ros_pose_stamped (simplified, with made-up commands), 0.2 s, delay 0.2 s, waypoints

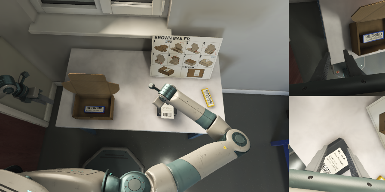R 519 -350 931, 18 4 -98, 76 -64 11, 57. L 470 305 961, 0 -24 -97, 0 -97 24, 40. Base. Camera 177 -262 1969, 33 1 -94, 4 -100 0
right_pose: {position: {x: 0.5194, y: -0.3505, z: 0.9309}, orientation: {x: 0.901, y: 0.424, z: 0.092, w: 0.019}}
right_gripper: {position: 0.0567}
left_pose: {position: {x: 0.4702, y: 0.3052, z: 0.9613}, orientation: {x: 0.993, y: 0.001, z: 0.000, w: 0.121}}
left_gripper: {position: 0.0402}
base: {forward: 0.0000, left: 0.0000, turn_left: 0.000}

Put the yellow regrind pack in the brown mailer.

right_pose: {position: {x: 0.5324, y: -0.4633, z: 0.9263}, orientation: {x: 0.937, y: 0.331, z: 0.108, w: 0.006}}
left_pose: {position: {x: 0.4704, y: 0.3059, z: 0.9610}, orientation: {x: 0.993, y: 0.001, z: 0.000, w: 0.120}}
base: {forward: 0.0000, left: 0.0004, turn_left: 0.001}
